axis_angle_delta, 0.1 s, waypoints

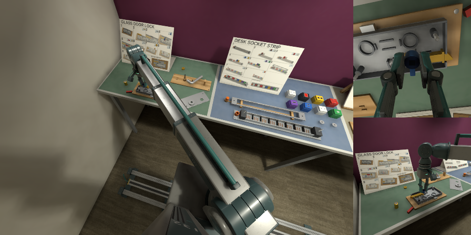R 588 593 962, 0 0 -100, 14 99 0, 21. Camera 19 189 1642, 48 14 -86, 29 -96 0

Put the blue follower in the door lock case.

position: -0.8 -0.3 -2.6; rotation: 0.00 0.00 1.00 7.5; gripper: 0.0
